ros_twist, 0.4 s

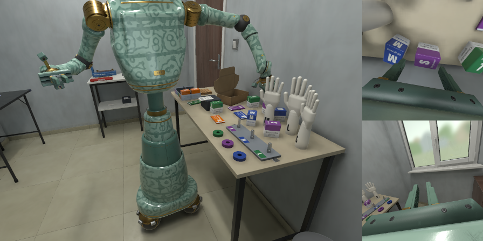R 286 -416 377, 94 33 1, 33 -94 1, 20. L 265 656 110, 9 29 -95, -96 28 -1, 85. Base. Camera 1110 -276 525, -84 33 -43, 39 92 -5

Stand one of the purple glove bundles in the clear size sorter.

right_twist: {linear: {x: 0.000, y: 0.000, z: 0.000}, angular: {x: 0.00, y: 0.00, z: 0.00}}
right_gripper: {position: 0.020}
left_twist: {linear: {x: -0.018, y: 0.024, z: -0.067}, angular: {x: 0.00, y: 0.00, z: 0.05}}
left_gripper: {position: 0.085}
cmd_vel: {linear: {x: 0.000, y: 0.000}, angular: {z: 0.000}}
